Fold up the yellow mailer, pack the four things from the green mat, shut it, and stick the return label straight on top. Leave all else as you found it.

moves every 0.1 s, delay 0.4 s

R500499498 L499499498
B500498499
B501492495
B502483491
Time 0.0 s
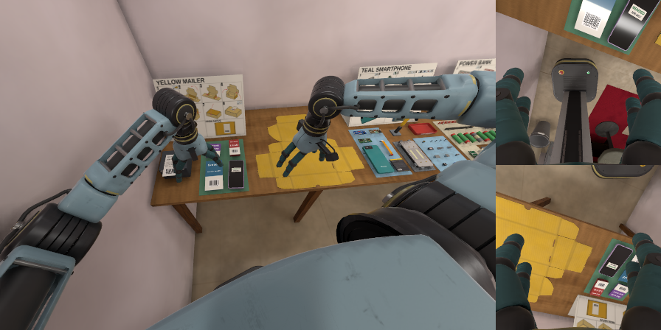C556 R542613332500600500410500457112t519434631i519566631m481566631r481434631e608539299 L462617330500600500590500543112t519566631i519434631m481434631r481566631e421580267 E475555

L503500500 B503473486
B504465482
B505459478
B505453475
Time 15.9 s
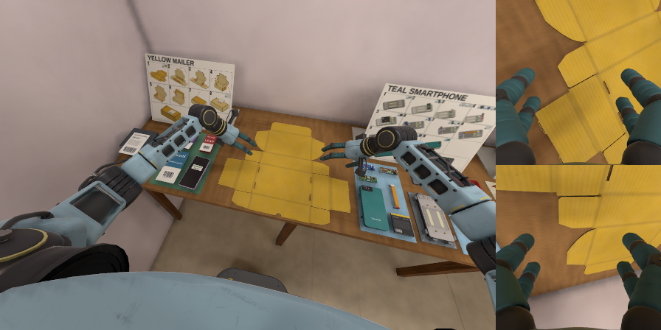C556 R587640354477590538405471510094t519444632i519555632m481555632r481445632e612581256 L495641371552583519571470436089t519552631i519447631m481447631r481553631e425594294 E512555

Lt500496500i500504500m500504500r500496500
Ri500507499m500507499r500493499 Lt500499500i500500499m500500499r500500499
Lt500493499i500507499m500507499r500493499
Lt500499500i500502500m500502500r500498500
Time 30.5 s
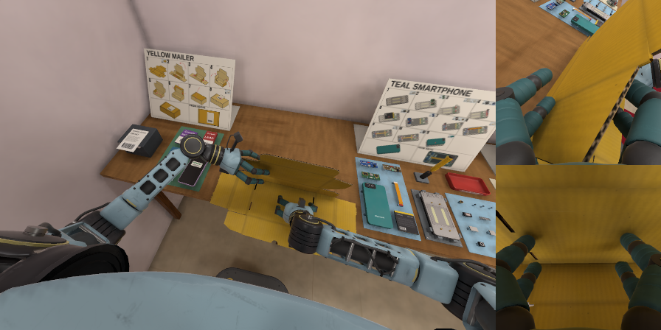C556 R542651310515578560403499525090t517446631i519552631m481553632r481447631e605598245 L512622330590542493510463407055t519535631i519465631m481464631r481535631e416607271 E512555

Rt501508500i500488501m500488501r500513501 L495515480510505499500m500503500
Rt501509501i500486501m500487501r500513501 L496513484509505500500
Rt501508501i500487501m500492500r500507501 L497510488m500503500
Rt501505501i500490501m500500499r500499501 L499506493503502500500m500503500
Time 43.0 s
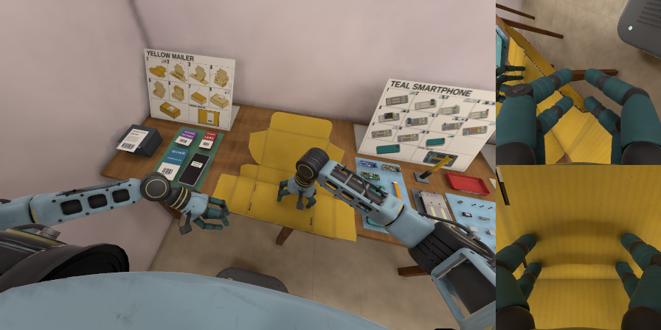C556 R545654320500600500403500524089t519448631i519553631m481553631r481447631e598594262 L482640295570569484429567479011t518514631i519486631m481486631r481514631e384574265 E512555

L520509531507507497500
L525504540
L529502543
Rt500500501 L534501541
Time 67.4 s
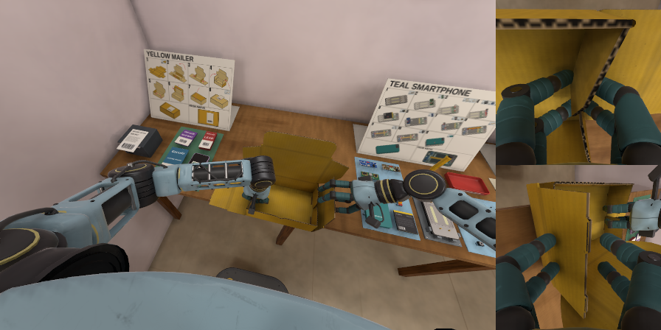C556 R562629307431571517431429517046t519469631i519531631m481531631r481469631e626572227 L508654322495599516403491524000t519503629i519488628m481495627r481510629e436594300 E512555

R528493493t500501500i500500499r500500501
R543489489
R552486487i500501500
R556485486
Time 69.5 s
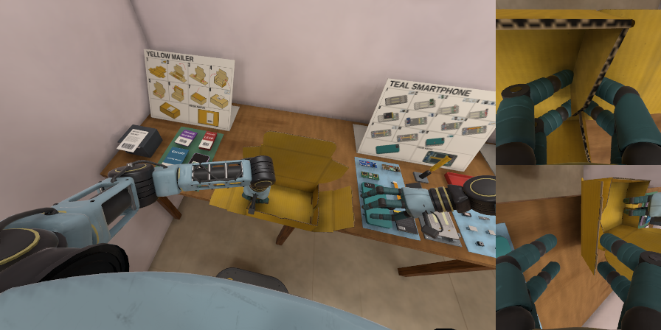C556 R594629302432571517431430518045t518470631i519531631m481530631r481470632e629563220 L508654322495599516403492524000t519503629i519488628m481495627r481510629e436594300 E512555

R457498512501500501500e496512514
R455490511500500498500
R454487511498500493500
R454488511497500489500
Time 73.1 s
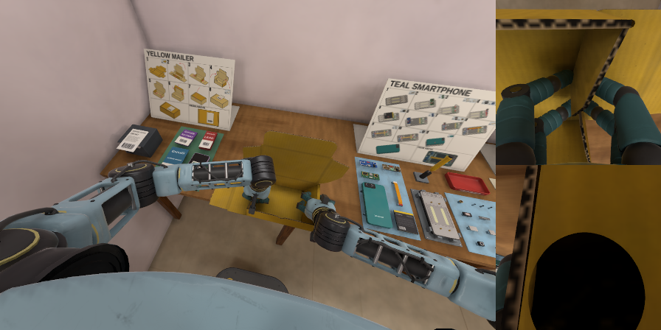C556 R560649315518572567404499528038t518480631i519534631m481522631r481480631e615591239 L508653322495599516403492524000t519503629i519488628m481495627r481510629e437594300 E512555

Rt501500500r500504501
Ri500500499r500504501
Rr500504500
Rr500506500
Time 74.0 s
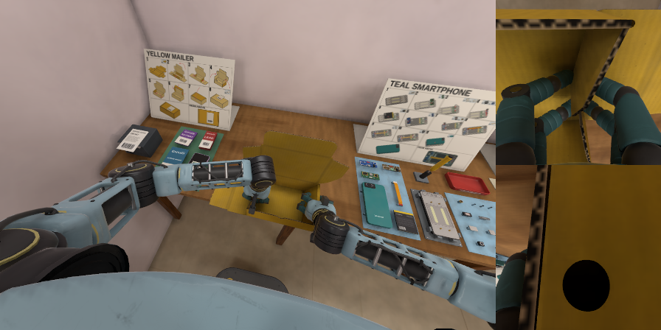C556 R561650315519572567404499528035t519485631i519536631m481524631r481487632e615591239 L508653322495599516403492524000t519503629i519488628m481495627r481510629e437594300 E512555

Rt500521487i500475487m500468481r500535473
Ri500480490
Rt500520488
L501515500503499499500
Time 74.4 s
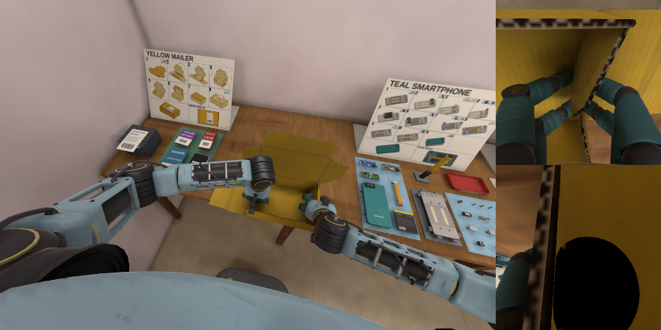C556 R561650315520572567404500528016t518491629i519523629m481517629r481492630e614591239 L508653322495599516403491524000t519503629i519488627m481495627r481510629e436594299 E512555

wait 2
R497501500503499500500t500518490i500482491m500472484r500530478 L501509500t499497500i500506499m500505498r500492497
R497501500506499499500t500513494i500490496m500480490r500524485 L500504500t500499500i500502500m500502499r500497499
R497502499508499499500t500510496i500495498m500485494r500519489 L500500500t500501500i500499500m500499500r500501500
R497503499509500499500t500507497i500499499m500488495r500516491 L500497500t500503500i500497500m500497500r500503500
R497505499509500498500t500506498i500501500m500491497r500513493 L501497500t500505500i500495500m500495500r500505500
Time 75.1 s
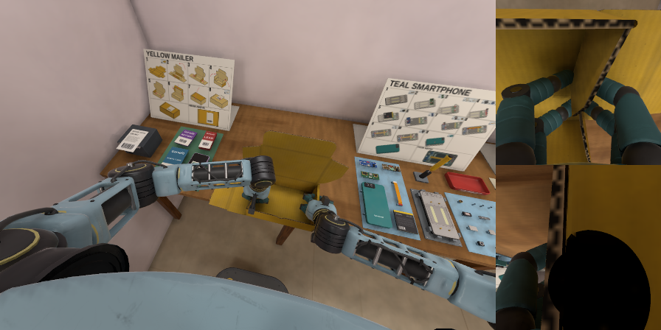C556 R561650315520572567404500528003t519493628i519512626m481513628r481494629e614591239 L507653322495599516403491524000t519503629i519489627m481495627r481510629e436594300 E512555

R498506499508500498500t500504499i500502501m500492498r500511495 L502497499t500524501i500479502m500478503r500519501
R500507499i500504502m500491497 L502497499t500526501i500478502r500521501
Ri500504502m500491497r500509495 Lt500520501i500485502m500482503r500516501
Rt500503499m500492497 L500499500i500495502r500506501
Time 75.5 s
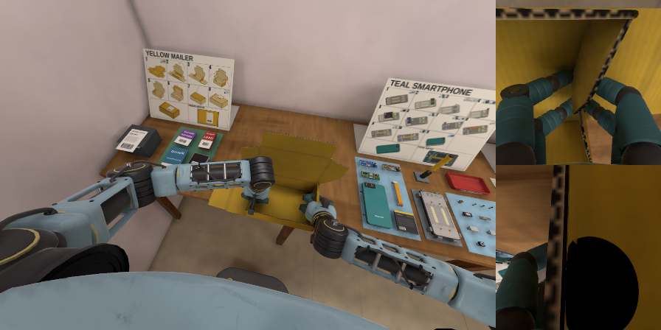C556 R561650314520568570404500528005t519493628i519514627m481514629r481494629e614591237 L507653322495598517403491524001t519505629i519487628m481493627r481511629e435594299 E512555

Ri500503501r500508496 L500499500i500501501
Rm500493497 Lm500498501
Rt500502499r500507497 L501499499
Ri500502500m500493498 Lm500499500
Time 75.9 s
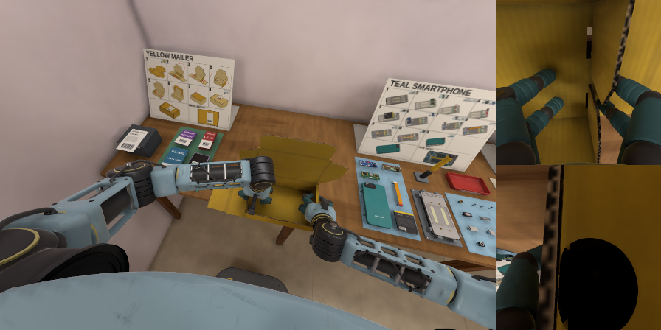C556 R560649314520565573404500527009t519493629i519518628m481516629r481495629e614592237 L508652322496598519403492523046t519530631i519468630m481473630r481530630e436594299 E512555

hold
hold
hold
R501504499t500502499m500495498r500505497 L501488500
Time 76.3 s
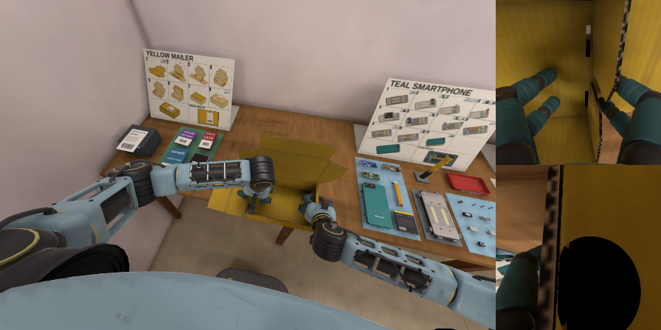C556 R560649314520566573404500527011t518493629i519520629m481516629r481495629e614592237 L508651322496598519403492523046t519531631i519469631m481470631r481530631e435594299 E512555

R501501499503501499500t500501500m500498500r500502499 L501474500
R500501499497500500500t500499500i500501500m500501500r500499500e496500509 L498457499499500498500
R498501499490500501500t500497500i500503500m500503500r500497500e496498514 L493450497498500496500
R495502498485500502500t500495500i500505500m500505500r500495500 L483459493495501490500
R494501497481500503500t500479502i500518502m500519501r500474501 L473474490492501485500
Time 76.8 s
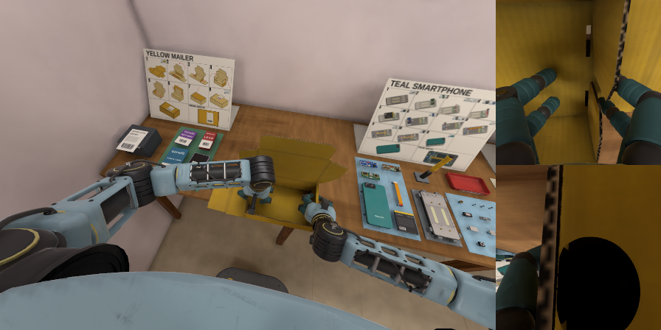C556 R560649314520566573404500527012t518492629i519521629m481516629r481495629e614592237 L508650322496598519403491523046t519531631i519469631m481470631r481530631e435594299 E512555

R493501496480499504500t500474502i500521502m500521502r500470502 L466490488490501481500
R494501497479499504500t500478501i500515501m500515501r500475501 L463499488489500479500
R494502497478499504500t500488500i500505500 L463504487488500478500
R495502497478499504500t500495500i500498500m500502500 L464506487489500478500
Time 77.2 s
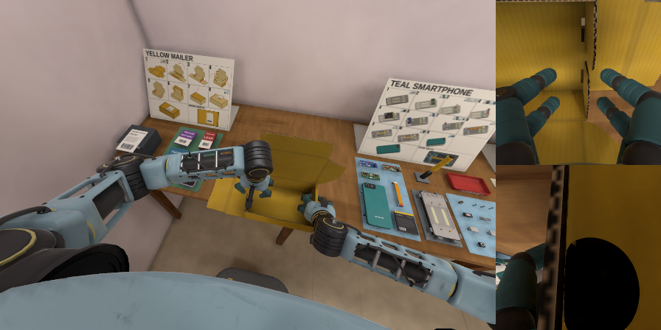C556 R560650313520572566404501527017t518490629i519523629m481519629r481492629e614591238 L505636321501599517403497524046t519531631i519469631m481470631r481530631e430590300 E512555

R495502497478499505500r500498500 L464507485489501478500
R495502497478499504500 L463508483489501478500
R495502497478499504500t500499500 L462510479490501477500
R495502497478499504500 L462514473490500477500
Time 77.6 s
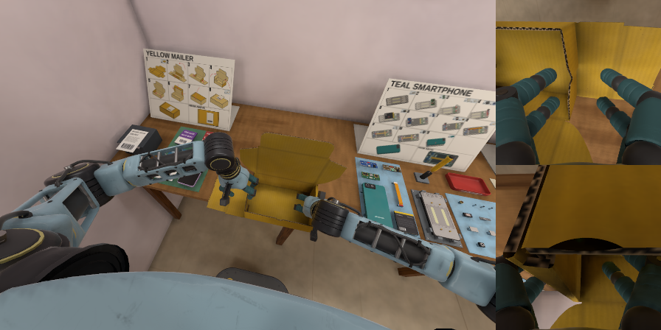C556 R558651312517585550404503526059t518466631i519541631m481537631r481466631e613590243 L496634317520598507405518524046t519531631i519469631m481470631r481530631e410587292 E512555

R495502497478499504500 L464519463492500478500
R495503497479499504500 L467525456494499480500
R496506498485499503500 L474533461496499485500
R498510498 L481540472498499490500
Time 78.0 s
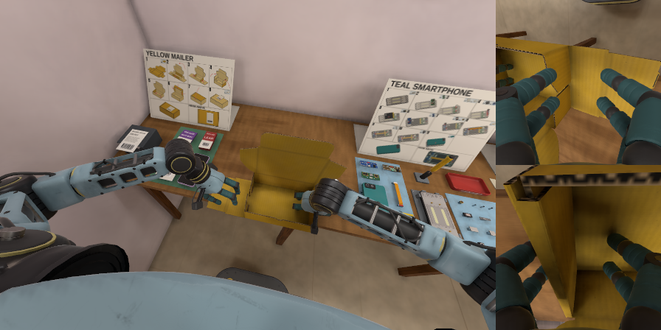C556 R556652311512596525403506524059t518463631i519538631m481538631r481463631e610590249 L483636311547588492414547520046t519531631i519469631m481470631r481530631e392578278 E512555

R500511499 L490544487
R501511499 L496542499
Rm500501500 L502531513
Ri500502501 L505519524
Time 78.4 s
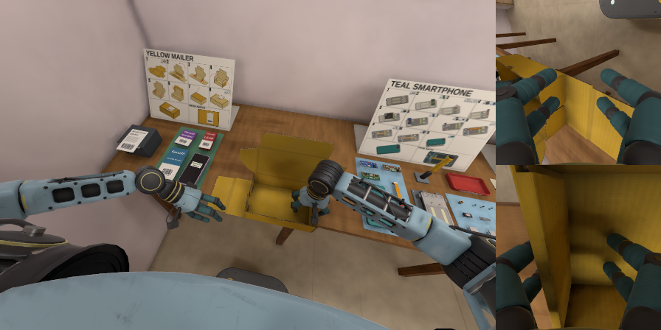C556 R554652310508600504403507521060t518462631i519538631m481538631r481463631e606590255 L474642300564575486427566516046t519531631i519469631m481470631r481530631e382565267 E512555

Rm500503501 L507509531
Ri500503501 L508501531e512517513
Ri500504501m500504501 L508488523
Ri500504502 L509475513
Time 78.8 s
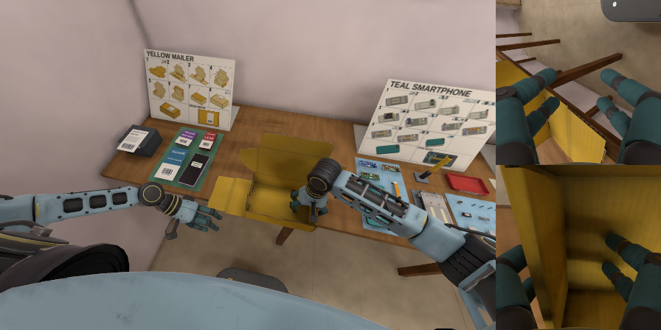C556 R553654311505600500402505520058t518462631i519536630m481536630r481463631e606591256 L471656298570570485431571515046t519531631i519469631m481470631r481530631e384572267 E512555

Rm500505501 L514467505
Ri500505502 L521463502
Ri500505502m500505502 L527464505
Rm500506502 L531465510
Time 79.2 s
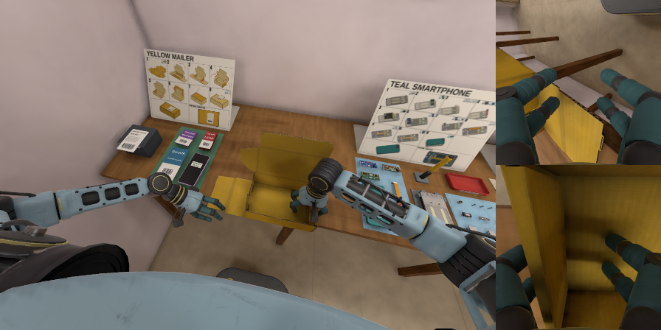C556 R553654311504600500402504520058t518462631i519536630m481536630r481463631e606591256 L473657307569570485431571515046t519531631i519469631m481470631r481530631e388578270 E512555

Ri500505502 L532467515
R502510498i500506502 L533468519
L534471520
Rm500507500 L536474520t500499500
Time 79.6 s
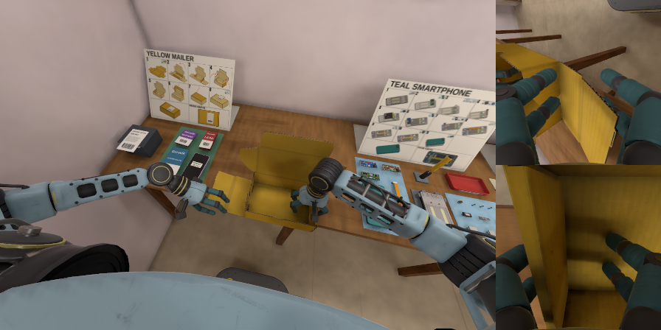C556 R553654311504600499402504520058t518462631i519537630m481536631r481463631e606591256 L478646309569571486431570515046t519531631i519469631m481470631r481531631e387575272 E512555

L539478519t500498500r500498499
Ri500506501 L542481516
L545487510r500498499
Ri500507501 L546492504
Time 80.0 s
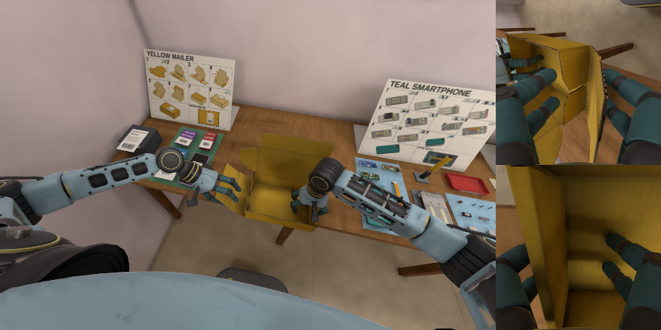C556 R553654311504600500402504520059t518462631i519537631m481537632r481463631e606591256 L488635315569571485430570515047t519532631i519469631m481470631r481532631e391579278 E512555

L543499498t499498500
L536504496r500499500e523510514
Ri500507501 L517502498
L496498501r500500501
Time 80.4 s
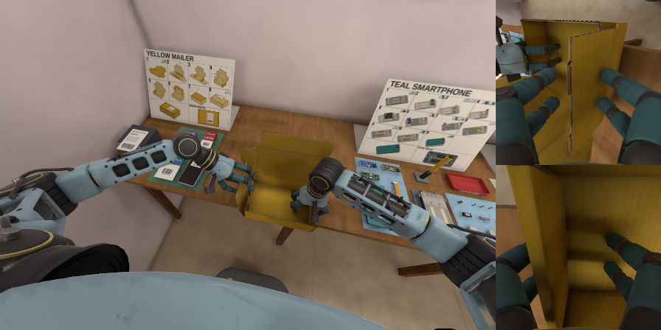C556 R553654311504600499402504520059t518462631i519537631m481539631r481463631e606591256 L501629320569571485431570515046t519531631i519469631m481470631r481531631e400584285 E512555

Ri500508501 L474492506t500498501
Rm500504501 L459488508
Rm500503501 L450485510t500501501r500501500
L446484511
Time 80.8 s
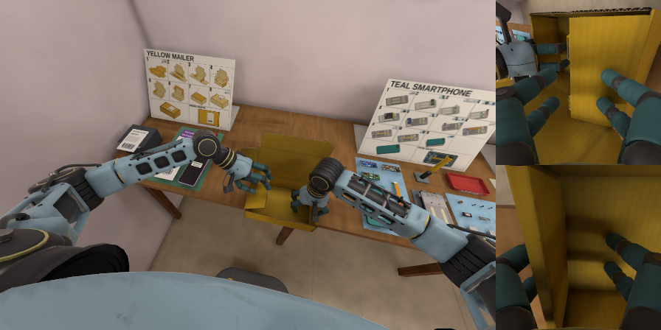C556 R554653311504600499402504520059t518462631i519537631m481539631r481463631e606591256 L512628320569571485430570515045t518530631i519469631m481470631r481530630e409588291 E512555

Rm500503501 L444488511t500501500
Ri500508501m500503501 L443495511
L446506511
Rm500502500 L451515510
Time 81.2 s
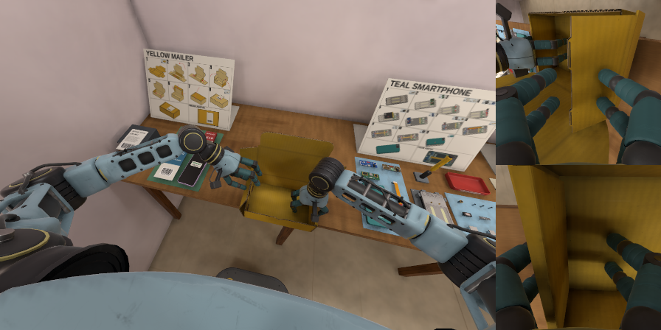C556 R553653311504600499402504520059t518462631i519537631m481539631r481463631e606591256 L501625322569571486431570515044t518529632i519469631m481470631r481530631e400583287 E512555

L460518508
Ri500509501 L470517506
Rm500502501 L481512503
hold
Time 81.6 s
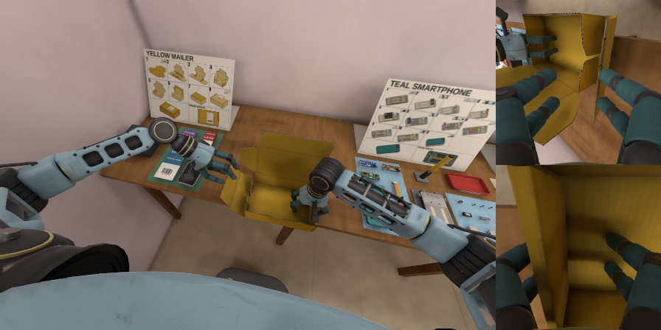C556 R553653311504600500402504520059t518462631i519537631m481539631r481463631e606591256 L483622326569571486431571515045t518530632i519469631m481470631r481531631e391575280 E512555

Rm500501501
hold
Ri500510501
hold
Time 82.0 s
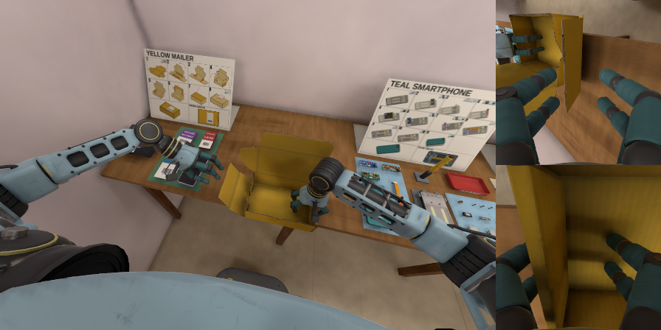C556 R553653311504600499402504520059t518462631i519537631m481539631r481463631e606591255 L472627328569570486431571515045t518530632i519469631m481470631r481531631e388572277 E512555

L499505502500500502500
L496513506501501504500
Rm500500501 L500523507501502505500
L511532504501501503500
L526530499500500500500
Ri500511501 L537519494500500497500
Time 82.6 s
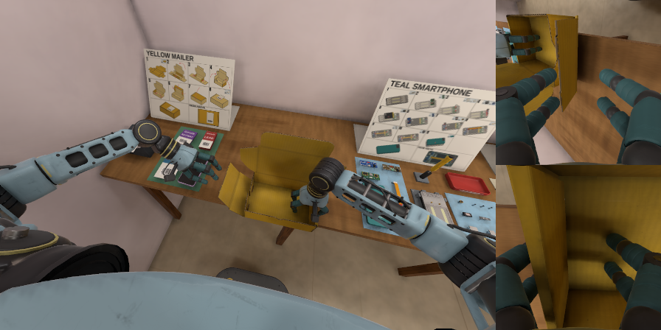C556 R553653311504600500402504520059t518462631i519537631m481539631r481463631e606591256 L471628329569571486431571515045t518530632i519469631m481470631r481531631e388572277 E512555

L544505491e517516512
Rm500499500 L546493490500500500500
L547488490501500505500
L547487489502500511500
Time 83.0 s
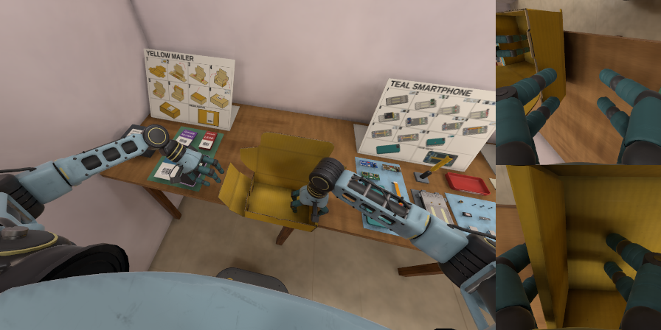C556 R553653311504600500402504520059t518462631i519537631m481539631r481463631e606591255 L473637330566573485429568516045t518530632i519469631m481470631r481531631e392578279 E512555

Ri500512500 L546490490504500515500
L542493491507499519500
Rm500498500 L535496493510499520500
L528499496513498520500
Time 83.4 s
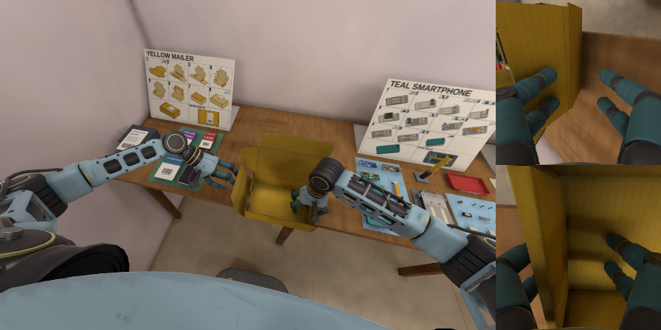C556 R553654311504600500402504520059t518462631i519537631m481539631r481463631e606591256 L487637328567573485429569516044t518530632i519470631m481470631r481531631e397582283 E512555

Ri500512501 L522501498516498519500i500498501m500499501
L518504499517498518500i500497501
L516507500518497517500i500496501
Rm500497501 L513509501519496517500
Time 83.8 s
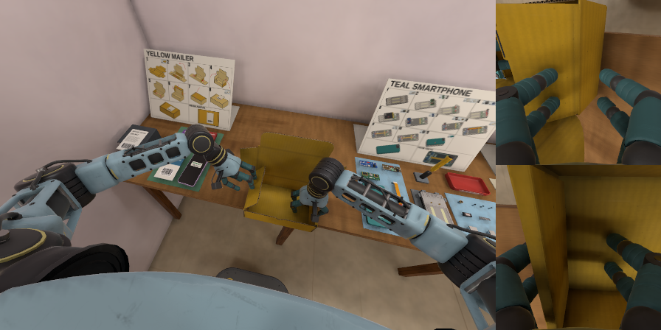C556 R553654311504600499402504520059t518462631i519537631m481539631r481463631e606591255 L500634325552585490417553520043t518530632i519471631m481470631r481531631e406585292 E512555

Ri500513501 L510512501520495516500i500496501
L507513500520495515500
L504516500520495513500m500500499
Rm500496501 L501518501521495510500
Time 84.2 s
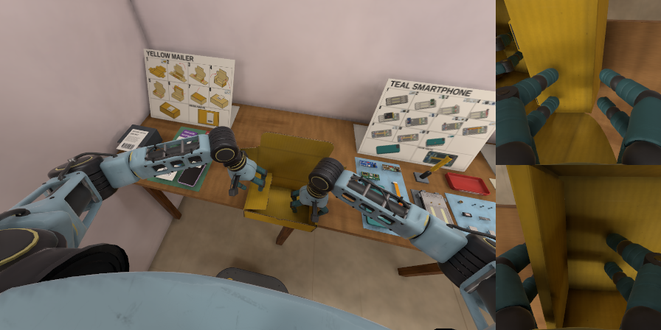C556 R553654311504600499402504520059t518462631i519537631m481539631r481463631e606591256 L506635325533594507408530525043t518530632i519471631m481469632r481531631e416586298 E512555

L499519501520496505500
Ri500513501 L497518501518498502500i500501500
Rm500495500 L497515500513500500500i500502500
L498511500508500500500i500503499
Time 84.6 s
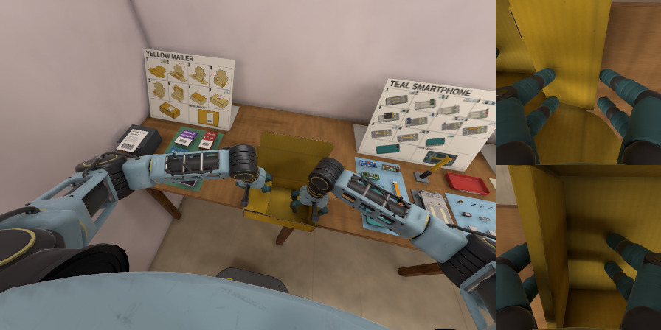C556 R553654311504600500402504520059t518462631i519538631m481539631r481463631e606591256 L508639326516594530403509524047t518530632i519467632m481469632r481531631e425588300 E512555

hold
Rm500495500 Li500503499
Li500503500
Li500503500
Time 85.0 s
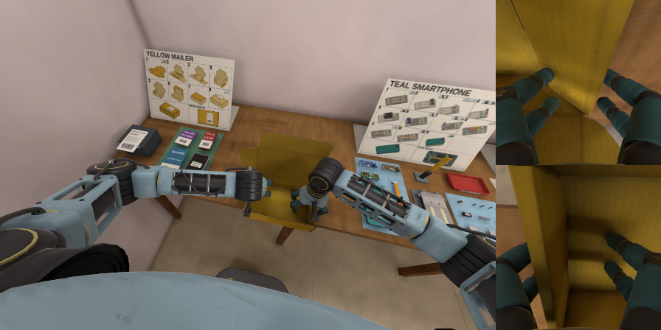C556 R553654311504600500402504520059t518462631i519538631m481539631r481463631e606591256 L508643327511587549402500522047t518530632i519467632m481469631r481531631e426591299 E512555

Ri500514500m500495500
Li500503500
Li500504500
Rm500494500 L500502499501500500500t500494499i500501500m500504500r500495500
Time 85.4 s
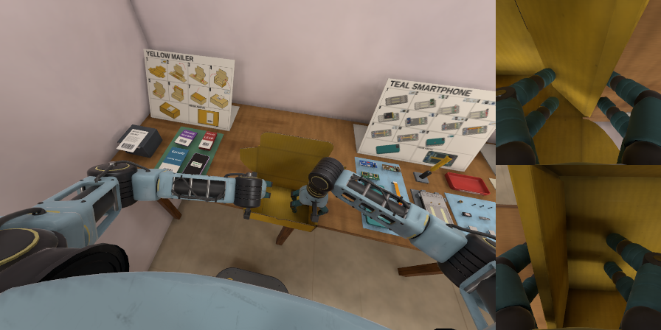C556 R553654311504600499402504520059t518462631i519537631m481539631r481463631e606591256 L508644327512585552402500522046t518530632i519468631m481469631r481531631e426592298 E512555

L498506499505499499500i500500501
Ri500515500 L495510498509498498500t500494499m500504500r500495500
L494513498512498498500t500495500m500504500r500495500
L495513497513498498500t500496500m500504500r500495500
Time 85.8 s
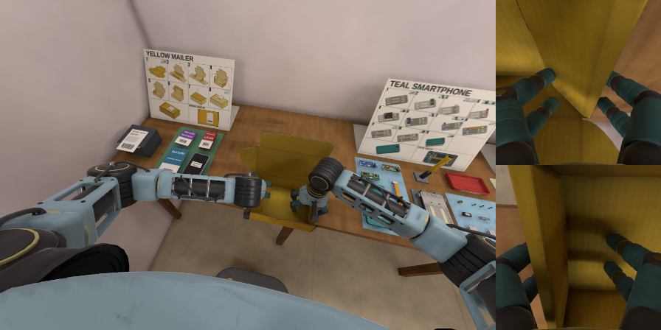C556 R553654311504600499402504520059t518462631i519537631m481539631r481463631e606591256 L507645327511585552402500522046t518530632i519468631m481469631r481531631e426592298 E512555

L496513498512498498500t500496500i500501499m500504500r500495500
L497511498510498499500t500495500m500504500r500495500
L497508498i500501499m500504500r500495500
Rm500493500 L498504499503499500500t500496500i500501500m500504500r500495500
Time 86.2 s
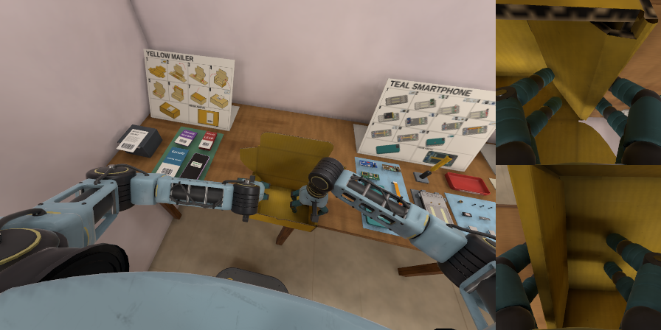C556 R553654311504600499402504520059t518462631i519537631m481539631r481463631e606591256 L506647327512580558402500520041t518523631i519466632m481473631r481526631e425593296 E512555

Lt500496500m500499500r500495500
Ri500516500 L500502500501500500500t500496500r500495500
Lt500496500r500495500
Lt500496500i500501500r500495500
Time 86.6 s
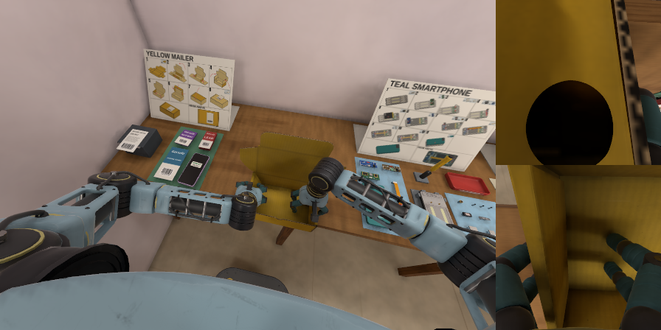C556 R553654311504600499402504520059t518462631i519537631m481539631r481463631e606591256 L505650327512573567402500518036t518518631i519466631m481477631r481520631e424596294 E512555

Lt501500500r500495500
Lr500495500
Li500501500r500495500
Lt500489496i500517497m500517495r500484493
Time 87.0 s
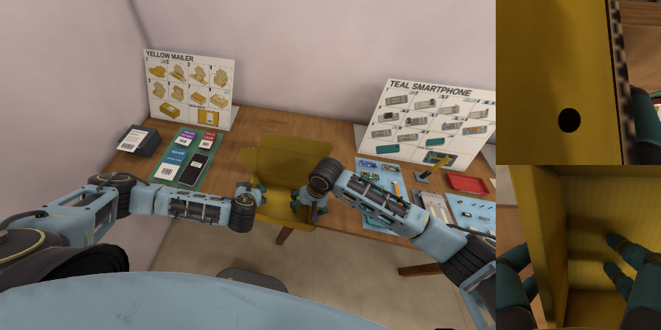C556 R553654311504600499402504520059t518462631i519538631m481538631r481463631e606591256 L504650327512572568402500518032t518514631i519465631m481475631r481515631e424596293 E512555

Lt500478489i500535489m500533486r500470481
Lt500472483i500546479m500543475r500461468
Li500540481m500539476r500462468
Ri500517500 Li500533484m500537477r500463469
